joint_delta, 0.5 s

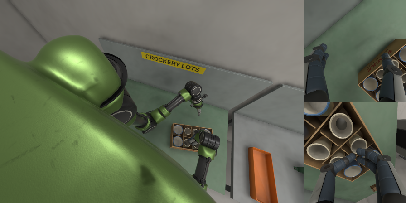R joints -25 -14 122 -4 -79 -155, 356 -71 137, -23 13 -97, -97 -5 22, 2, tips 0 -8 142, 12 11 144, -12 10 144. L joints -12 9 108 34 -101 92, 545 74 213, 32 4 -95, -25 -96 -13, 126, tips 0 75 146, 12 -74 146, -12 -74 146. Torso joints 793. Base. Camera 78 47 921, 33 34 -88, 72 -70 0

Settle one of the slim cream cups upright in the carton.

R501492452500556503512t500492504i500504503m500504503 Lt500499500i500500500m500500500 B500500500
